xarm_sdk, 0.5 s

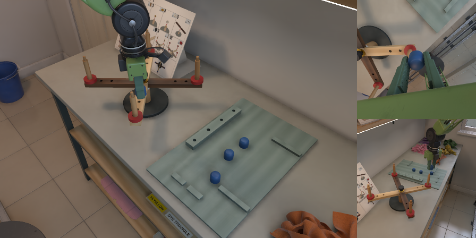R 742 -125 230, 1 0 -100, -27 -96 0, 31. Base. Camera 562 -791 773, 30 66 -69, 90 -43 -2
arm.set_servo_cartesian([742.3, -125.3, 230.2, 179.9, -0.5, -15.8])
arm.set_gripper_position(251)
base.move(0.0, 0.0, 0.0)

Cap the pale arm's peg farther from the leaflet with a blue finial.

arm.set_servo_cartesian([735.4, -97.1, 244.2, 180.3, -0.3, -12.6])
arm.set_gripper_position(204)
